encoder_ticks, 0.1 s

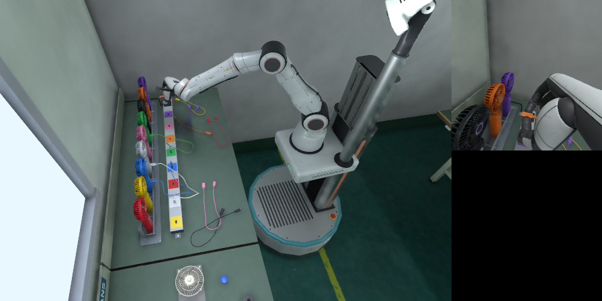R joints 22 33 90 116 -46 -29, 732 -414 194, 47 -25 -85, -14 -97 21, 0, tips 24 53 154, 26 81 156, 9 64 89, -14 61 79, -31 59 72. Torso joints 479. Base. Camera 669 787 1137, -15 -62 -77, -97 24 -1
2295,2422,3068,3373,1521,1715,0,24,53,154,26,81,156,9,64,89,-14,61,79,-31,59,72,479,0,0,2048

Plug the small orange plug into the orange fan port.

2322,2493,3015,3354,1572,1731,0,27,67,147,28,68,149,9,64,89,-14,62,79,-31,59,72,480,0,0,2048
